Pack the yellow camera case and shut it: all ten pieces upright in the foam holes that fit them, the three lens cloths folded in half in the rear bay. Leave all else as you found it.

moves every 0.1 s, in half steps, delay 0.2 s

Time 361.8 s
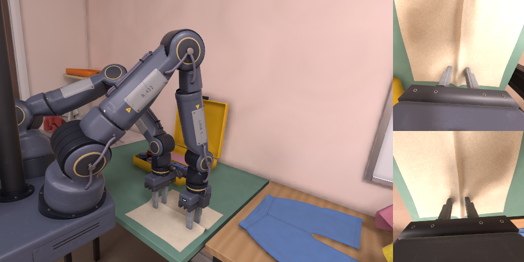C516 R503624412500600500561500579031e486490400 L472625436500600500439500421028e421517471

R497506500500500500495
L497504500500500500495
R496506499500500500495
L497504500500500500495
R497506500500500500495
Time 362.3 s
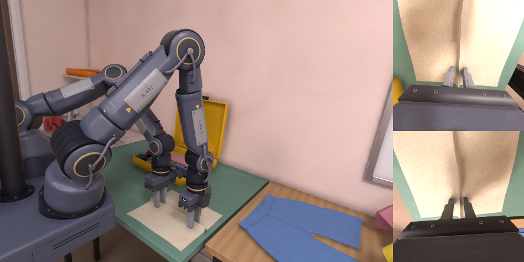C516 R503624412500600500561500579019e486490400 L472625436500600500439500421020e421517471

L497504500500500500495
R497506500500500500495
L496504501500500500497
R499506499500500500497
L496504501500500500497
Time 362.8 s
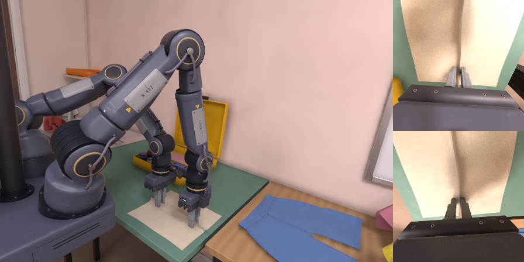C516 R503624412500600500561500579011e486490400 L472625436500600500439500421007e421517471

R497506500500500500497
hold
hold
hold
R496506499499500501497
hold
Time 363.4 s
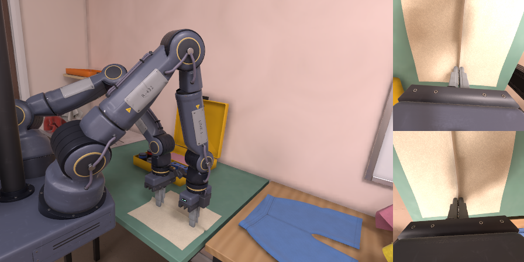C516 R503624412500600500561500579002e486490400 L472625436500600500439500421002e421517471

L497504500
R496506499500500500505
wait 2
R496502499 L496500501
R496496499 L496496501
R496486499 L496486501
